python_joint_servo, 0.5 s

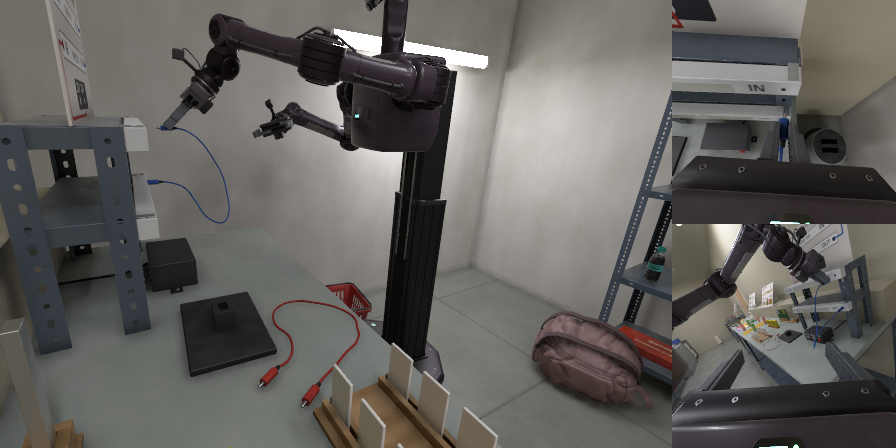R joints -33 43 46 125 -64 44 -118, 375 -248 305, 40 91 -7, 86 -40 -32, 110. L joints 95 8 -77 65 -82 -38 -36, 690 8 327, 67 6 -74, 8 -100 -1, 11. Torso joints 766. Base. Camera 651 1008 374, -38 -87 -31, -92 38 4
right.servo_j([-0.582, 0.756, 0.806, 2.184, -1.120, 0.759, -2.060])
right.gripper.move(0.110)
left.servo_j([1.667, 0.135, -1.348, 1.138, -1.426, -0.662, -0.620])
left.gripper.move(0.011)
torso.move(0.766)
base.move(0.000, 0.000, 0.000)

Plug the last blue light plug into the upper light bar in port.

right.servo_j([-0.582, 0.756, 0.808, 2.185, -1.121, 0.760, -2.059])
left.servo_j([1.705, 0.088, -1.396, 1.028, -1.393, -0.632, -0.620])
left.gripper.move(0.000)
